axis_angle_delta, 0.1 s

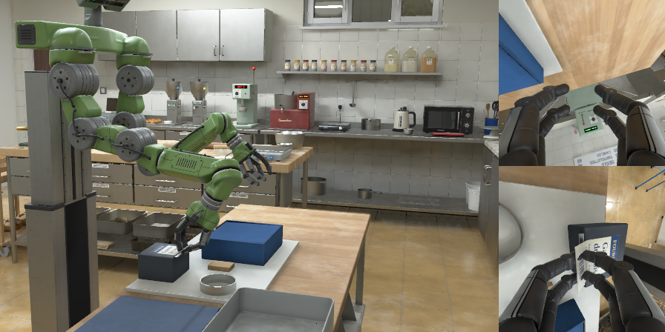R 481 -279 101, -49 0 -87, -87 0 49, 0, tips 18 -6 145, 18 8 146, -18 8 146, -18 -5 145. L 572 231 223, 64 9 -77, 17 95 26, 37, tips 18 26 147, 18 -27 146, -18 -26 146, -18 27 146. Base. Camera 1080 -1699 591, -27 95 -16, 96 28 1

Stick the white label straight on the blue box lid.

right position: 0.0 0.0 0.4; rotation: -0.10 -0.99 0.00 1.5; thumb: 0.0 0.6 -0.3; index: 0.0 -1.2 -0.5; middle: 0.0 -1.5 -0.7; ring: 0.0 1.1 -0.6
left position: 0.2 -0.4 -0.2; rotation: -0.34 0.89 -0.30 1.9; gripper: 1.7; thumb: 0.0 -0.9 0.0; index: 0.0 1.1 0.0; middle: 0.0 1.1 0.0; ring: 0.0 -1.1 0.0
base: 0.0 0.0 0.0
